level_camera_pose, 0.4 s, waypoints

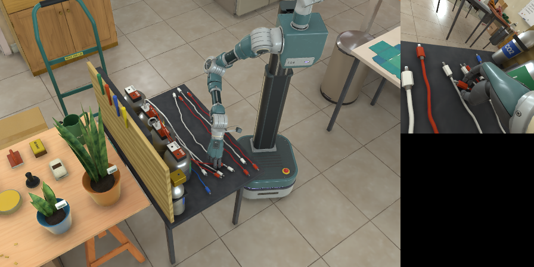R 104 1615 1146, 2 100 -6, -19 -6 -98, 19, tips 15 31 124, 24 65 125, 6 66 126, -10 41 66, -21 39 60. Base. Camera 2334, 1 77 64, 100 -1 0
R526904536502600494481494402019t500500500i500500500m500500500r500500500l500500500 B500500500

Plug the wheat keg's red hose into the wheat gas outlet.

R529905537503600499487499401024t502494501m500501500l501500499
